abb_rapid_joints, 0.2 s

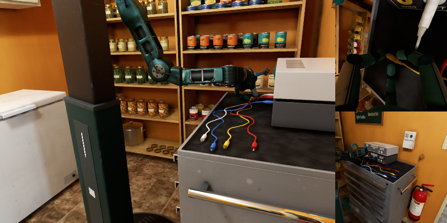R joints 60 17 76 79 -64 97, 480 -332 981, 66 3 -75, -75 -4 -66, 26, tips 0 -22 152, 18 11 152, -19 11 152. Torso joints 814. Base. Camera -536 -844 1272, 66 69 -30, 71 -70 -5
MoveAbsJ [60.3,16.6,76.1,78.8,-63.9,97.4], vmax, fine, tool0;
g_MoveTo 26.4;
Set_thumb [0.0,-21.7,152.2];
Set_index [18.5,10.7,152.3];
Set_middle [-18.6,10.8,152.3];
Set_torso [813.5];
Set_base [0.0,0.0,0.0];

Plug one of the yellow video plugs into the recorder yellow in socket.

MoveAbsJ [60.7,18.6,71.6,80.1,-66.3,94.3], vmax, fine, tool0;
g_MoveTo 17.6;
Set_thumb [0.0,-18.7,152.2];
Set_index [17.5,9.7,152.3];
Set_middle [-16.6,9.8,152.3];
Set_base [0.1,0.0,0.0];
